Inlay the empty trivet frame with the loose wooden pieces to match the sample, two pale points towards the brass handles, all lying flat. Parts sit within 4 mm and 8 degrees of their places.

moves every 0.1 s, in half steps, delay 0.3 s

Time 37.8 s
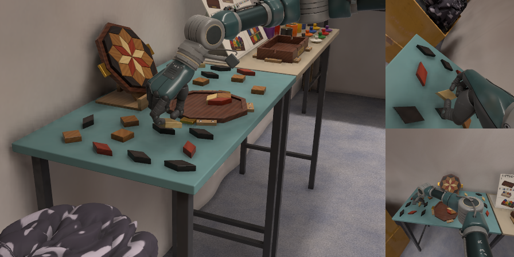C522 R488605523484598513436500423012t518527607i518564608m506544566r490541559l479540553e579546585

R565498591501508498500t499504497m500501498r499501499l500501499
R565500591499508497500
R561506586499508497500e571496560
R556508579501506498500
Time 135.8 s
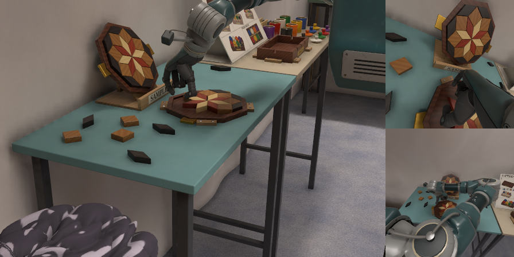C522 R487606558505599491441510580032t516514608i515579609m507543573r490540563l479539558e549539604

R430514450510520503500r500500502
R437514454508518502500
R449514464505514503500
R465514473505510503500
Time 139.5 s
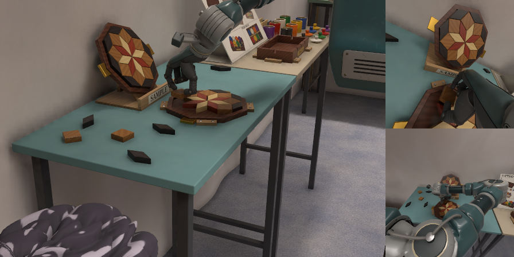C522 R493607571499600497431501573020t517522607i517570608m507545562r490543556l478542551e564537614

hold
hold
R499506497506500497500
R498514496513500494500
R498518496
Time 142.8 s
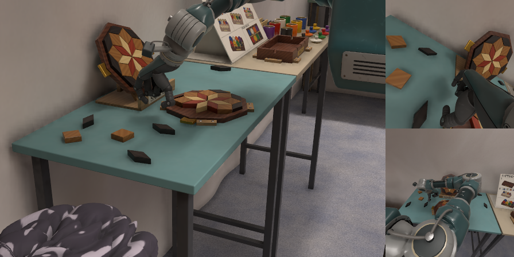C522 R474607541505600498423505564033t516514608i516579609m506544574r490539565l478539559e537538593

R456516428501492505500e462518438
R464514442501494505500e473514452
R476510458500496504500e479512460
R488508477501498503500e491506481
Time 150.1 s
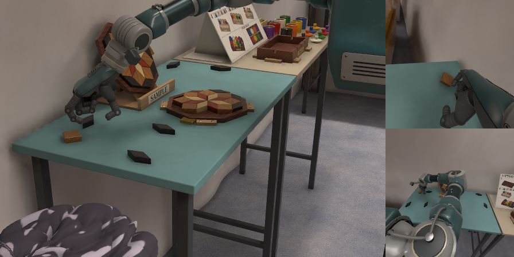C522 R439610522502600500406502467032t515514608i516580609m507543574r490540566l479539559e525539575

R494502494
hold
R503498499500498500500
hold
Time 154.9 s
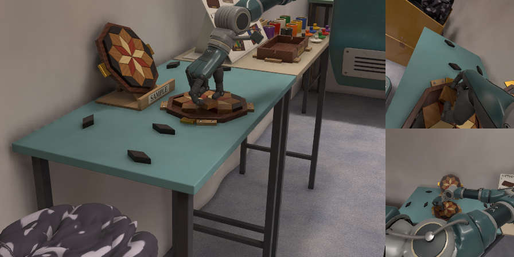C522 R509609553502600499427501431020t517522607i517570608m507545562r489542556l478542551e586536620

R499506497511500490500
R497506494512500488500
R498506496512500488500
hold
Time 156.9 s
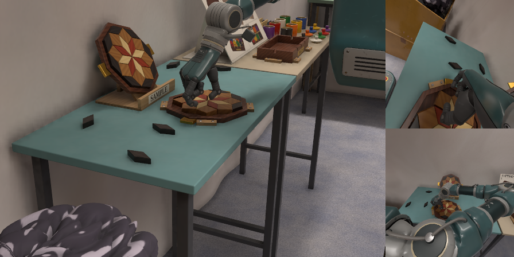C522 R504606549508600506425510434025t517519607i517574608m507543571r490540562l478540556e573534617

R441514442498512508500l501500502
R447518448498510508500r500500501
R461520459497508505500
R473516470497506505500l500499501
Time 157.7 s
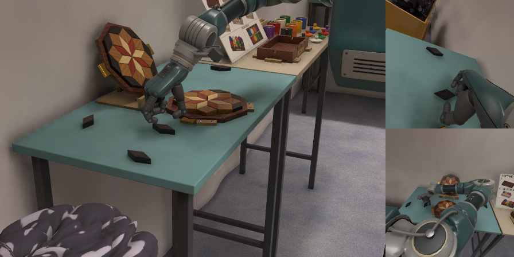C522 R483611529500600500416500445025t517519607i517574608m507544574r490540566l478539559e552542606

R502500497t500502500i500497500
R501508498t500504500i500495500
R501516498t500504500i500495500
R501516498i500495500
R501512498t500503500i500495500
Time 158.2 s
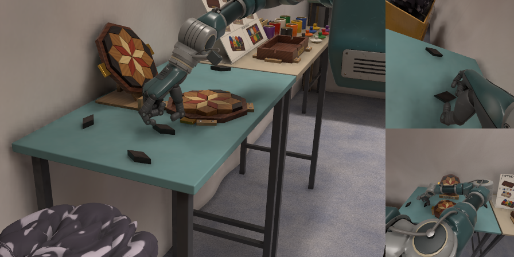C522 R483612529499600500416499445022t517521607i517572608m507544574r490540566l478539560e552542606

Ri501495500
R502502497502500501500t501503500i501495500
Rt501503500i501495500
Rt500504500i500495500
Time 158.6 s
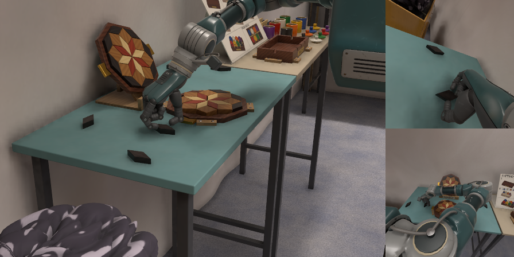C522 R482615529500600500416500445015t517525607i517565608m507544574r490540566l478539560e552544606

Rt500500499i500499499
R501500498t500503498i500497498m500500499r500500499l501501499
Rt500506497i501495497m500500497r500500497l501501497
R501496498i501494497
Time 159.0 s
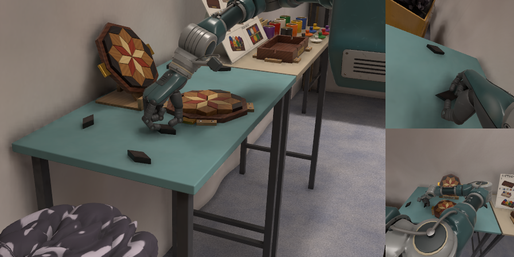C522 R483615529499600500416499445012t517526607i518563609m507544574r490540566l478539560e552544606

R501476498m500500497r500500497l501500497e501478503
R503456499m500500497r500500497l501500498
R515454511500498500500m500500497l500500498
R529466529498492499500m500500497r500500497l500500498
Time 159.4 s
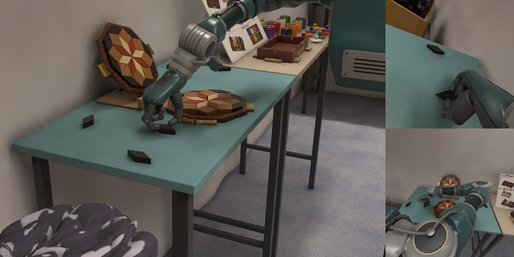C522 R483614529499600500416500445012t518527607i518564608m507544571r490540563l479540557e552543606

R545476550499488497500
R554484562499484497500m500500497r500501497l500501498
R558494564499482497500
R553500556499484497500m500500497r500501498l500501498e571488530
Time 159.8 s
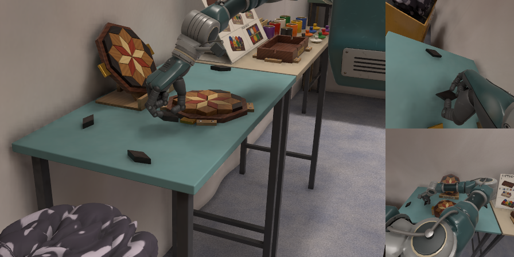C522 R486606534499600500418499442012t518527607i518564608m507544567r490540560l479540554e560537611

R542510543501488498500e555494521
R528512531500492500500e537500512
R516510516m500501499r499501499l500501499e522502506
R505502503501498498500e508502502
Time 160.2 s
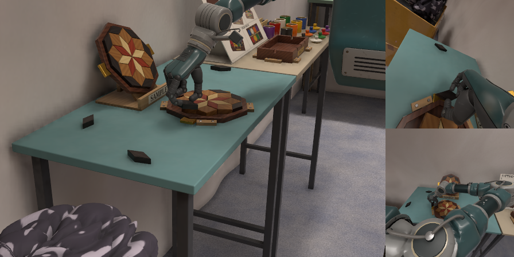C522 R498605547501600500425500434012t518527607i518564608m507544564r490541557l478541552e574534617

R502500497
hold
R501502498
R499506497
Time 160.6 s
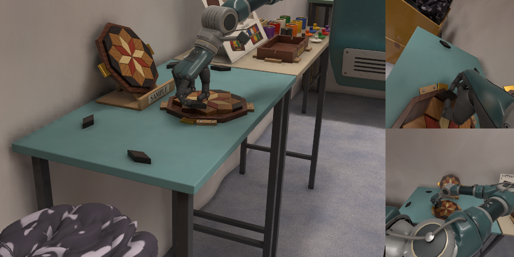C522 R500607550501600500427501431012t518527607i518564608m507545563r490542556l478542551e577535618

R499512497499500502500
R499516497
R501516498
R503510499
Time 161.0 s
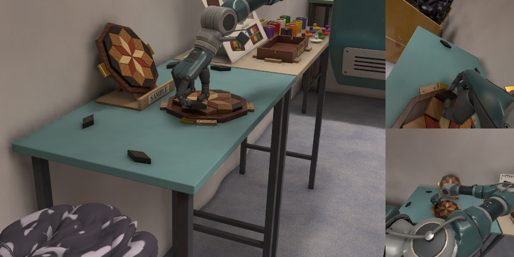C522 R500608550501600500427501431012t518527607i518564608m507545563r490542556l478542551e576536618

R504506500503500499500
R503506499506502494500
R499506497512500488500
R496506495515500483500
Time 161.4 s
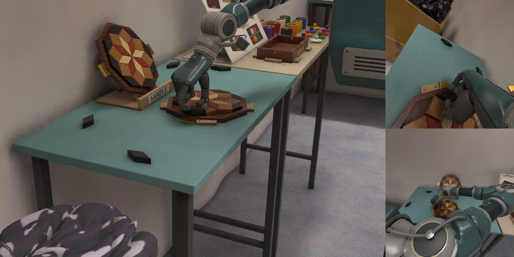C522 R500611550501600500427501431012t518527607i518564608m507545563r490542556l478542551e576537618

R497504494515500483500
hold
R502500497504500498500
hold
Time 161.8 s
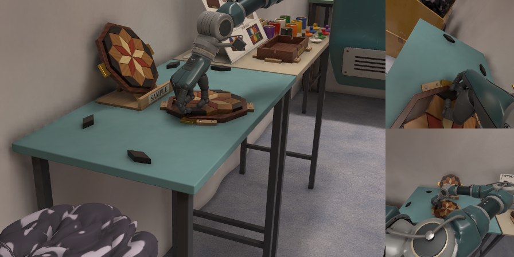C522 R500612551510599507428512432012t518527607i518564608m507545563r490542556l478542551e569535616

hold
R501498498t499503499i501494498r500501499
Rt500501499i501498499r500501500
R501494498t500499500i500501500r500499500
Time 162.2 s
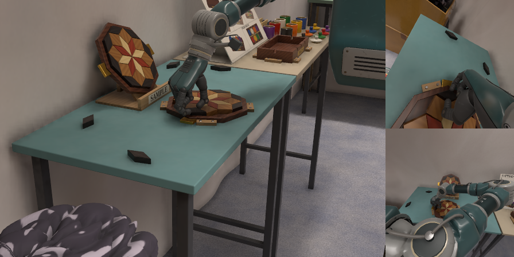C522 R500612550513599510428516432012t517527607i518564608m507545563r490542556l478542551e569535615

R501490498t500498500i500502500r500499500
R499482497t500497500i499503500
R500474493t499494501i499507500m500499504r500499502l500499503
R490476473499502502500t499494499i499509499m500499506r500499506e482484492
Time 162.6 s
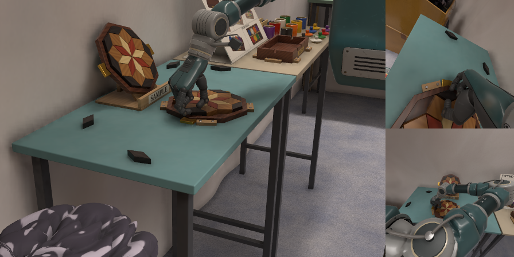C522 R500612551513599510428516432013t517527607i518564608m507545563r490542556l478542551e569534616

R478484450498506503500m500500506r500499505l501498506
R464490426497508505500m500500506l501499503
R457494410497510505500i500501500m500500505r500500502l500500503
R455498402496510507500r500500502l500500502
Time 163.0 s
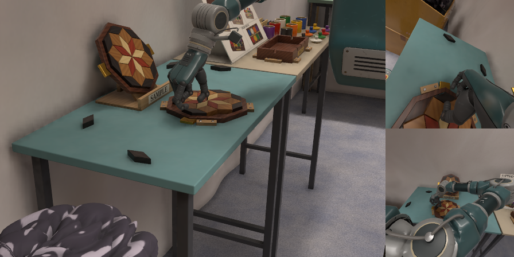C522 R499607548512599510427515433023t516520607i517573608m507544567r490540560l478541554e565532614

R455500402496512507500m499500502r500500502e423514450
R455504402496512507500r500500502
R454506404495510509500r500500502l501500501
R454508404495510509500r500500502e435524437
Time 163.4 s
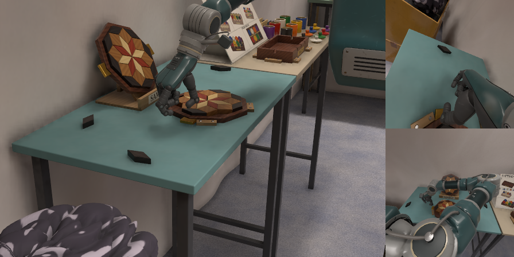C522 R490607529509599506422511438025t516519606i517575607m507544573r490540563l478540558e549534605

R456510405498512508500
R458514409498510508500l500499501
R462516418498508508500
R470514436497508505500
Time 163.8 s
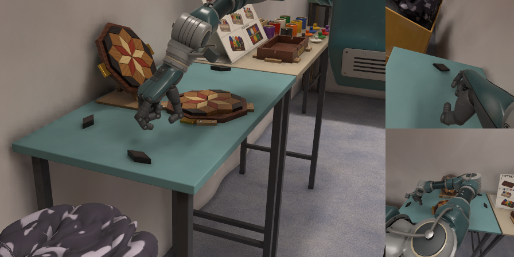C522 R480608509504600502417505444025t516519606i517575607m506544574r490540565l479540559e535539591

R481512454498506503500
R490508473
hold
hold
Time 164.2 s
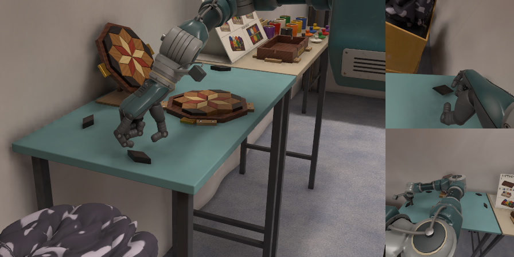C522 R473611493501600500414501450025t516519606i517575607m506544574r490540566l478539560e527545579

hold
hold
R503508499t500502500i500497500e500500500
R503516499501502503500t500504500i500495500e499504497
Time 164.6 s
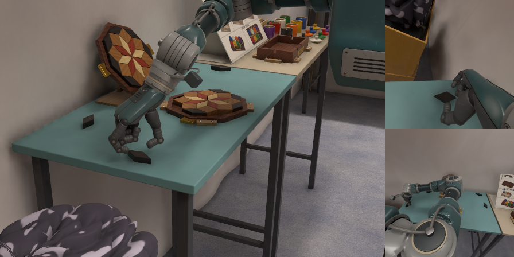C522 R472612491500600500413500450025t516519606i517575607m506544574r490540566l478539560e527545578

R500518500e501510498
R501512498500500500500i501495500
R501506498i501495500
Rt501502500i501495500
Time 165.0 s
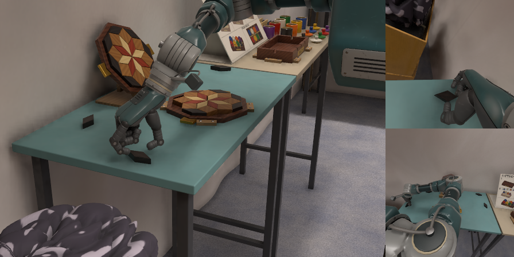C522 R472614491499600500413499451021t516522606i517571607m506544574r490540566l478539560e527546578

Rt501503500i500495500
Rt501504500i500495500
Rt500504500i500495500
Rt500499500i500499500
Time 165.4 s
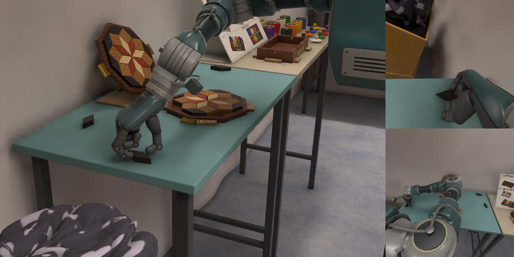C522 R472615491499600500413499451015t517524606i518566608m506544574r490540566l478539560e527547578

Rt500501499i500498499
R501496498t500504498i501495497m501500497r500500497l501501498
R501476498t500506498i501494497
R503456502m500500497r500500497l501500497
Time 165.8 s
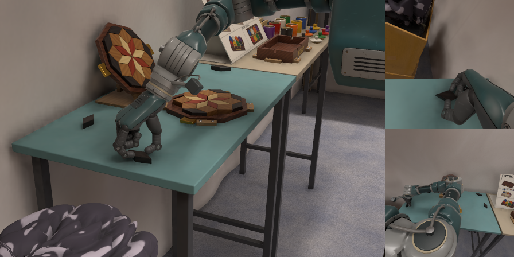C522 R472615491499600500413499451013t517526606i518563608m506544573r490540566l478539560e527547578

R508460521500504500500t500506497i501492497m500500497r500500497l501500498
R513476545500510500500m500500497l500500498
R518484573500516500500m500500497r500500497l500500498e537488556
R525484589500520500500e548486568
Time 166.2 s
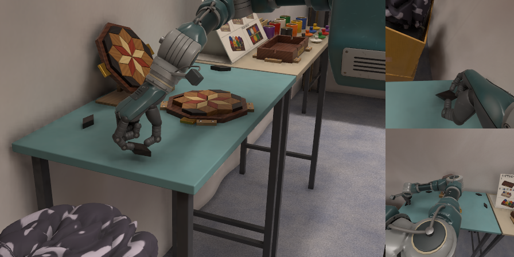C522 R472609493499600500413499452012t517527607i518564608m506544570r490540562l479539557e528543580

R527488597500522500500m500500497r500501497l500501498e555484569
R525492596499522497500
R525494596499522497500m500500497r500501498l500501498
R526496594501522498500
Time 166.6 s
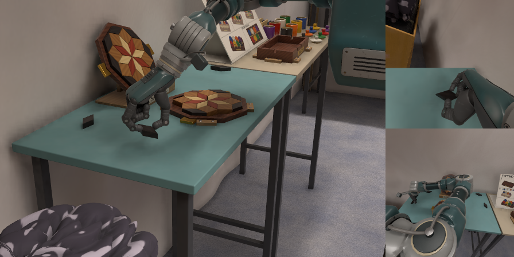C522 R477605511499600500407499464012t518527607i517564609m506544566r490540559l479540554e537541593

R528498595500522500500m500501498r500501498l500501498e570492555
R526498594500522500500
R525500596500522500500
R526504594499522497500r499501499
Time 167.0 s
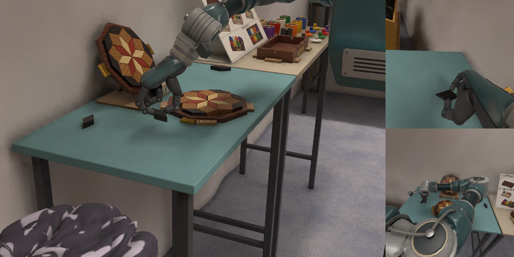C522 R482605531500600499402499479012t518528607i517564609m506544563r490541557l478541552e551539606

R525506589499520497500
R523508580500518500500e563494527
R518508564500514500500
R512508547501510498500
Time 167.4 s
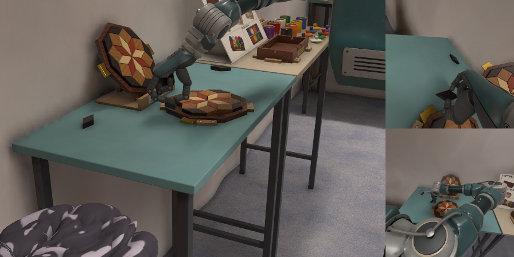C522 R487605552500600498400500495012t518528607i517564609m506545563r490542556l478542551e567539614

R505504524503506499500
hold
hold
R502498497500500500500
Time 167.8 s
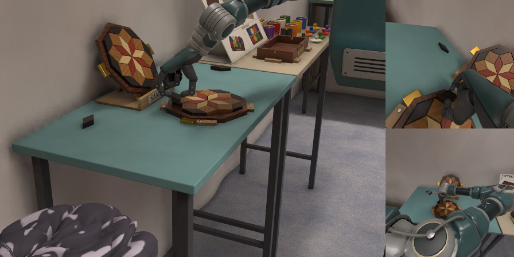C522 R489607562500600498400500503012t518528607i517564609m506545563r489542556l478542551e574539617

R502502497
R501512498
R501522498500502500500
R503520499
R504510498
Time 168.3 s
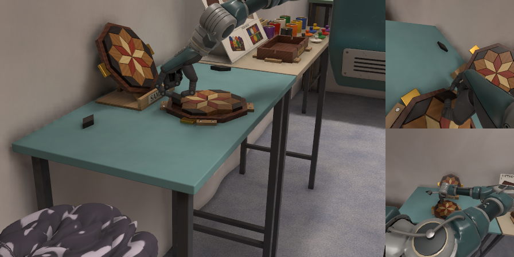C522 R489607562500600498400500503012t518528607i517564609m506545563r489542556l478542551e574539617

R502504497500500493500
R499506497498500483500
R497506498499500478500
R497504498499500478500
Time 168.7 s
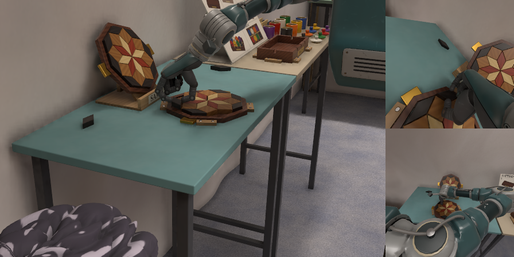C522 R490611562501600498400501504012t518528607i517564609m506545563r489542556l478542551e573541617

R499502497
R502500497500500496500
hold
hold
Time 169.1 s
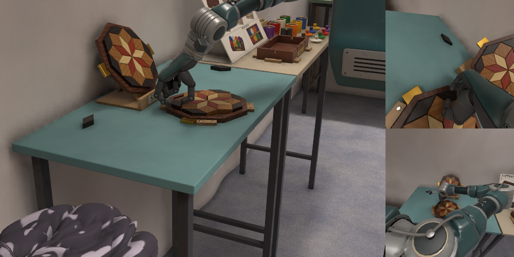C522 R489612563515599497401515504012t518528607i517564609m506545563r489542556l478542551e568539615

R499498497t499504498i501493497
R499496497t500501499i501498499
R501494498t500499500i500501500
R501490498t500498500i500502500
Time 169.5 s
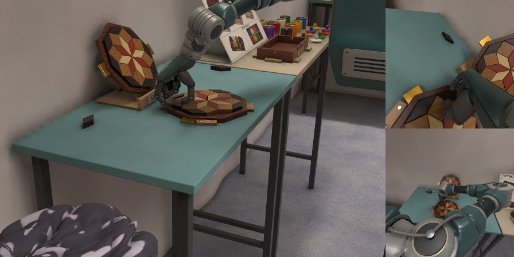C522 R490612562516599497401516504012t517528607i517564609m506545563r489542556l478542551e568539615

R501482498t500497500
R498474496t499494500i499507500m500499504r500498502l500499501
R481476484501506503500t499492501i499509499m500498507r500498506l500500503e482484494
R461484472501516505500t499495500m500498507r500499505l500499504
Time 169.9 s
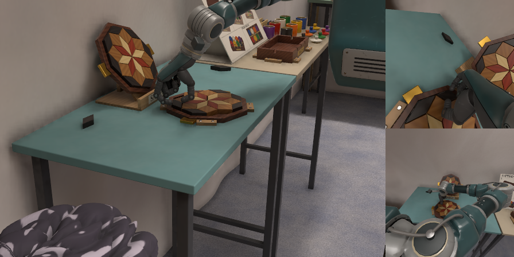C522 R489611563516599497401516504014t517526607i518565609m506545563r489542556l478542551e568538615

R440490460503524506500t500498499m500500506r500500503
R427492455503528506500m500501505r500500502l501497504
R420496451502528508500l501498503
R419500453504528509500r500500502l501499503
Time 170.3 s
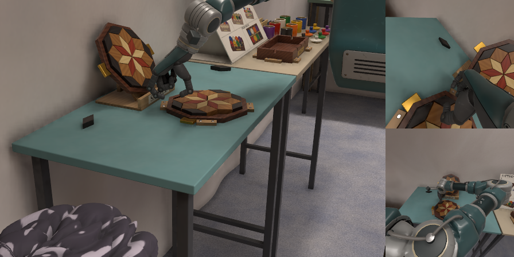C522 R482606558512599497402513514025t516519607i517574608m506543571r490541561l478541555e560536612

R417502456504528509500r500500502
R415504459505528507500r500500502l501500502e426508432
R415506464505526507500r500500502
R412508467505524507500r500500502
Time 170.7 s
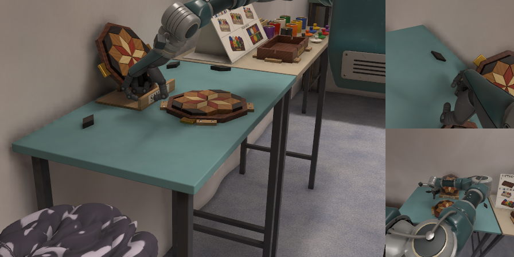C522 R467606549507600496405508532025t517519606i517575608m506544574r490540563l478539558e543539600

R418512473505522507500
R427516478504518505500
R441516486504514505500
R457514491502510504500
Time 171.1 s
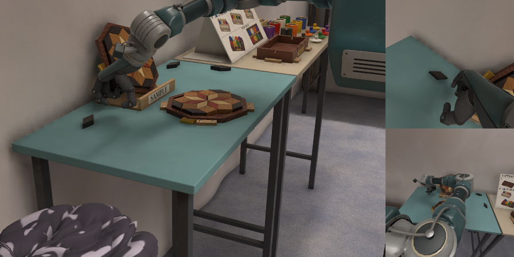C522 R446608542502600498414502550025t517519606i517575608m506544574r490540566l479539560e530542583

R477508496
hold
hold
hold
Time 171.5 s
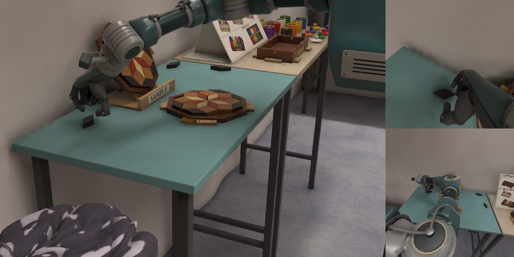C522 R436611540500600500418500557025t517519606i517575608m506544574r490540566l479539560e524545573

R502510497502498501500t500504500i500495500
R502518497e502502497
R502518497500498500500t500504500i500495500
R501510498i501495500
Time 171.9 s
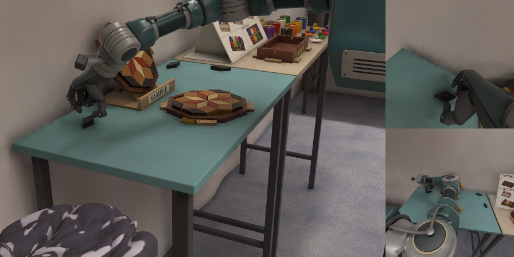C522 R436611540500600500418500557025t517519606i517575608m506544574r490540566l479539560e524546573

Ri501495500
Rt501503500i501495500
Ri500495500
Rt500504500i500495500
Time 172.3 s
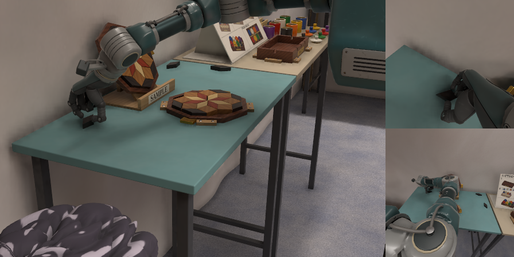C522 R436615539500600500417500556016t517524606i517567608m506544574r490540566l479539560e524546573

Rt500504500i500495500
Rt500501499i501498499
Rt500503498i501496497m500500498r500500498l500501498
R503498499t500506497i501494496m500500497r500500497l501500497
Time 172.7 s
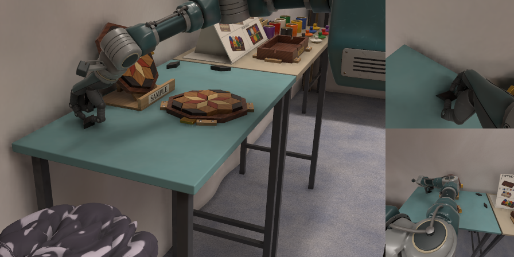C522 R436615539499600500417500556012t517526607i518563609m506544574r490540566l479539560e524546573

R501476498m500500497l501500497
R505456499m500500497r500500497l501500497
R527456497500504500500m500500497r500500497
R556470500500506500500m500500497l500500498
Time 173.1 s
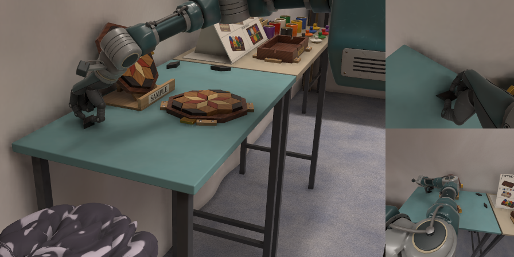C522 R436614540500600500417500556012t518527607i518564608m506544572r490540564l479539558e524545573

R584480510500510500500t500504497m500500497r500501497l500500498
R601484525498512499500e543480569
R604488540498512499500m500500497r500501497l500501498
R601492552498512499500
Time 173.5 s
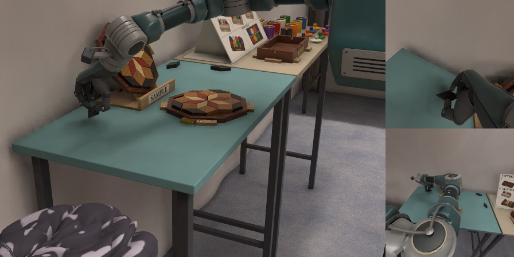C522 R446606541499600500419499559012t518527607i517564608m507544567r490540560l479539555e529541581

R594498564498512499500m500500497r500501498l500501498
R588500572500510500500e576492572
R584502579500510500500e578494564
R578504580498508499500t499504497m500501499r500501499l500501499e586496562
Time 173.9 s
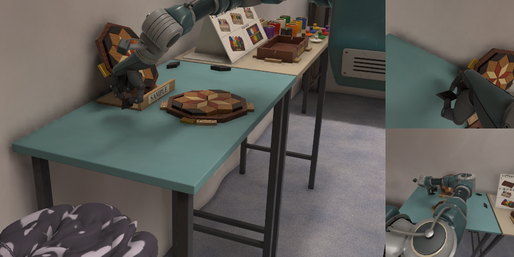C522 R465604550498600499424500565012t518528607i517564608m507544565r490541558l479540553e541539597

R568508582499508497500e586498555
R560508576501508498500e579496544
R545508561500506500500
R533508542
